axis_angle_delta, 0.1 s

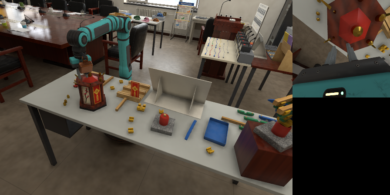R 641 -173 1023, 0 0 -100, -61 79 0, 32. Camera 1557 223 1518, -83 0 -56, -5 100 7

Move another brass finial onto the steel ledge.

position: -2.8 5.7 0.4; rotation: 0.04 -0.05 1.00 7.5
